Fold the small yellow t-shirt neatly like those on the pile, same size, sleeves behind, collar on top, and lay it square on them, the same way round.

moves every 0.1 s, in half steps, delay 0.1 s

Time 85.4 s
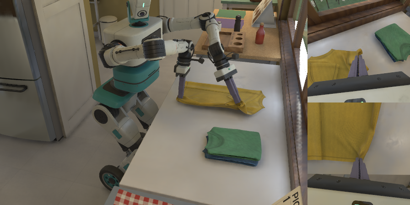C533 R531706583491598484471482406002e500617532 L597694550539581455440485421003e572629654

R503494510491500505500 L513484541490472501500
R503494510491500505500 L513488544493472501500
R505496512491500505500 L514492545493470501500
R505498512490500503500 L516494544491470502500
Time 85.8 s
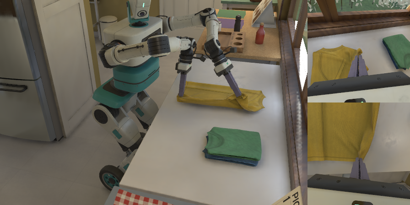C533 R532704585487596477471474408002e505616538 L600690559548577459458479412003e574625661

R502498512491500505500 L516498544493470504500
R502498512491502505500 L514502545494470505500
R505500512493502504500 L513504544494472505500
R503502510491500505500 L516508544494472505500
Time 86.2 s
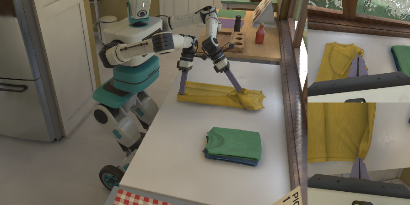C533 R532704588484594470472467410002e509616545 L603689569555576466480473406003e575624665

R503504510491500505500 L515512542494474505500
R503504510490500503500 L512516539494476505500
R503504510490500503500 L512518537492478506500
R504506507491500505500 L511520535492480506500
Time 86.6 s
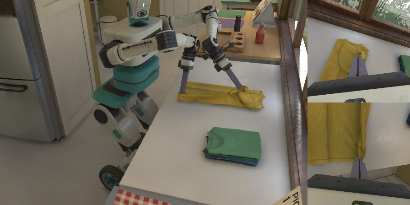C533 R533704590481591464473460413002e513617552 L606692579558577473500467406003e576625670

R504506507491502505500 L511522532492482509500
R501506507491502505500 L509524529492484509500e506508523
R501506507491500505500 L508526525491488508500e506512523
R502508506493500504500 L507528520491490508500e507516528
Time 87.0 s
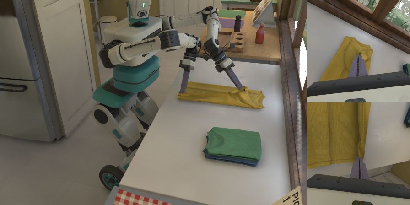C533 R534705592477588458474452416002e516619559 L608697586557579476516462409003e578627675

R503508503491500505500 L506532516489494509500e507520528
R501508502491500505500 L505528512491498508500
R500508503493500504500 L502526509491500508500
R500506500494502502500 L500520503492500506500
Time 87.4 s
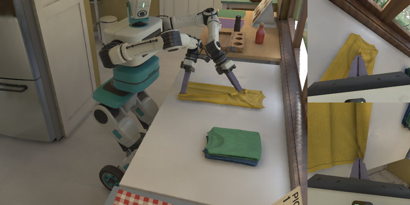C533 R534707593474584452475446420002e518621565 L609703590554580473522456413003e579631681

R500504500496500501500 L501514502495500504500
R500502500497500500500 L500510500497502503500
hold
hold
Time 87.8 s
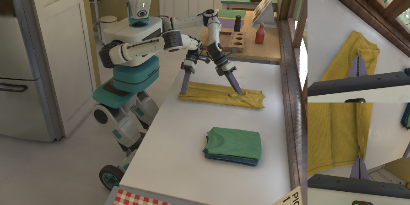C533 R534708593473582449475443422002e519623567 L609707590551581469523453415003e580634684

hold
R501500504503500500500
R503500510504500499500
R506500513506500498500e498492504 L500500500
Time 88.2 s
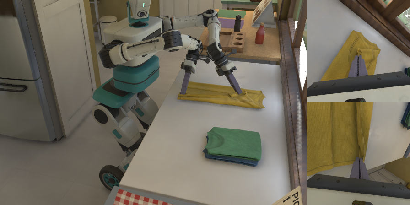C533 R534708594473582450475444421002e519623567 L609707590551581469523453415003e580634684

R504498515507500496500e497494497
R504498515510500497500e497496490
R506500513509500498500
R506498513507500496500
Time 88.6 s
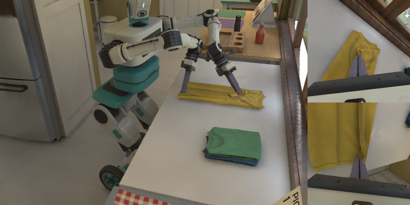C533 R535708597475586456474450418002e519622566 L609707590551581469523453415003e580634684

R502500512506500498500
R501500504
R501500502501500502512 L500500500500500500511
hold
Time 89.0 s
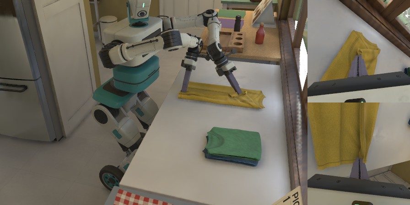C533 R536708599476588458473453416002e518621565 L609707590551581469523453415003e580634684

R498498501502500499522 L498498501500500500521
R500496503 L497496503
R503494503502500499518 L498494504500498500519
R502492506503500500500 L497494505
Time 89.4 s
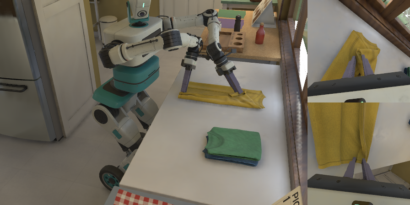C533 R536707599476588459473454415026e518621565 L609706591551580469523453415026e580634684

R502488509504500499500 L494490508
R503482510507500496500 L491484511
R504478515510500497500 L490480513
R507472518510500497500 L489474517
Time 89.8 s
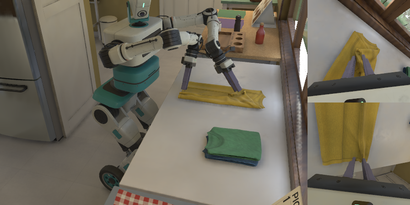C533 R537704601477590463473458413026e517620564 L607703593551580469524453415026e580632686

R507466520512500495504 L484470521500500500504
R507466520513500497500 L483470520
R507472518512500498500 L486474517
R505484512506500498500 L493486511
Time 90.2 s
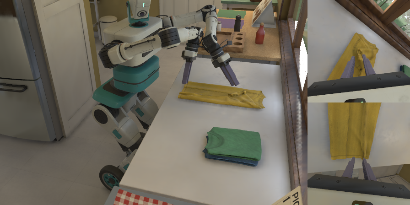C533 R538697606480594472472467410030e516617561 L604697597551580469524452415030e579629691

R501494504
L500500500
hold
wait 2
R499500496503494500500 L502500496500496503500
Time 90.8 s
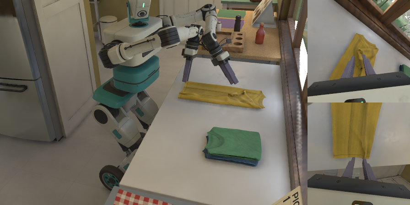C533 R539695607481594473472469409030e515616561 L603696598551580469524453415030e579628692

R499500493504486499500 L502500493499490508500
R498502488507478499500 L505500491497482513500
R498502486508472501500e489496475 L505498488496476514500
R500500484508470501500 L504498486497476515500
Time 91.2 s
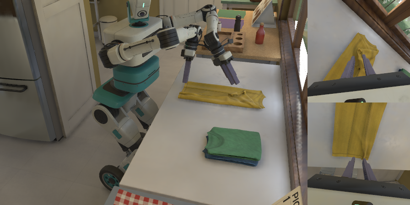C533 R538696605484596475484473405030e514616557 L604696596548584473536454419030e579628689

R498500486507470499500 L505500488497476515500
R498502486509470498500 L505500488496476514500
R500502487510470499500 L504500489497476515500
R500500487508470501500 L504500486497476515500
